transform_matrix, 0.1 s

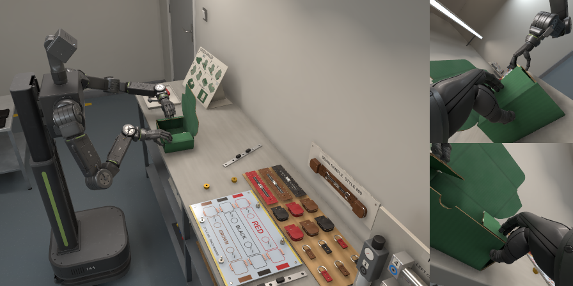R 499 -100 887, 60 -7 -80, 79 -9 60, 41, tips 13 15 104, 17 68 105, 3 70 105, -11 65 102, -23 66 92. L 552 121 906, 6 -60 -79, -8 79 -61, 52, tips 13 -7 104, 18 -71 105, 4 -72 105, -11 -72 102, -24 -74 92. Base. Camera 275 -1713 1947, 24 80 -55, 96 -29 1
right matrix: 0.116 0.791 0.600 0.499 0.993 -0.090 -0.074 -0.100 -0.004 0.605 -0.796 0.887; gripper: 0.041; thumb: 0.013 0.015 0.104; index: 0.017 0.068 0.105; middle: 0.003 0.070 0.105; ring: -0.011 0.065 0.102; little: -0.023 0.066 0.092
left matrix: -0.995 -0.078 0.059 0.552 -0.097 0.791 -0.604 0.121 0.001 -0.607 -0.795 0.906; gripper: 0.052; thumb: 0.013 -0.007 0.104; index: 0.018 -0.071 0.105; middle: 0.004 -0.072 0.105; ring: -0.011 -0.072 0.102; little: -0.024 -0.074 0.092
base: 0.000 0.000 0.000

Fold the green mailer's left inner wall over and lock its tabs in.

right matrix: 0.117 0.801 0.587 0.500 0.993 -0.093 -0.071 -0.100 -0.002 0.591 -0.806 0.882; gripper: 0.026; thumb: 0.013 0.016 0.104; index: 0.017 0.065 0.105; middle: 0.003 0.066 0.105; ring: -0.011 0.063 0.102
left matrix: -0.996 -0.074 0.054 0.553 -0.092 0.796 -0.598 0.113 0.001 -0.600 -0.800 0.903; gripper: 0.054; index: 0.018 -0.074 0.105; middle: 0.003 -0.073 0.105; little: -0.023 -0.074 0.092
